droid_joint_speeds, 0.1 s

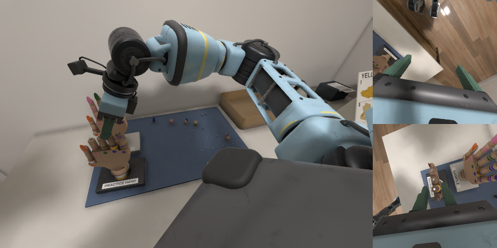R joints 130 54 -85 115 -86 72 15, 518 -173 224, 32 35 -88, 75 -66 1, 33. L joints 142 40 -62 119 130 -115 93, 322 173 367, 0 0 -100, 0 100 0, 110. Torso joints 376. Base. Head -52 40. Camera 177 -67 488, 47 -61 -64, -79 -61 0

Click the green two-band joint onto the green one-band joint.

[0.30, 0.18, -0.09, -0.13, 0.33, 0.22, -0.31, 0.70, 0.02, -0.03, 0.00, -0.02, 0.01, -0.01, 0.01, 0.00, -0.005, 0.000, 0.000, 0.00, 0.00, 0.00]
